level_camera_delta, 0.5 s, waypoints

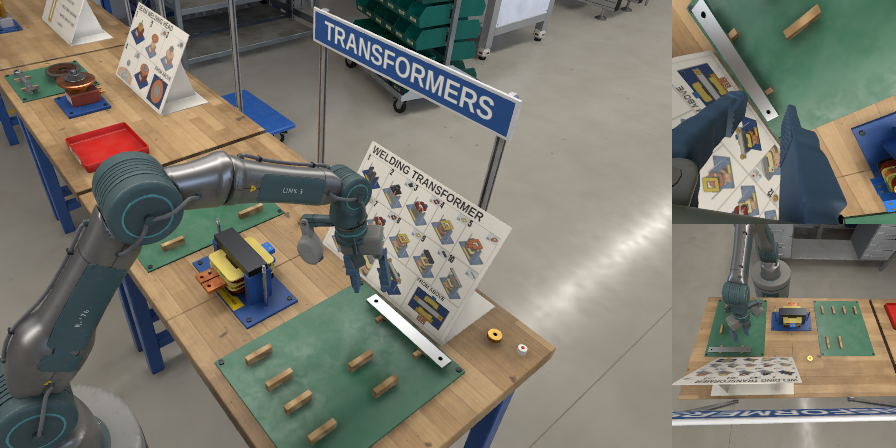R 85 816 796, 18 98 -2, -97 18 17, 46. Base. Camera 929, 3 63 77, 100 -4 0

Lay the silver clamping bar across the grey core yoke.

R577539454489421528500 B500500500
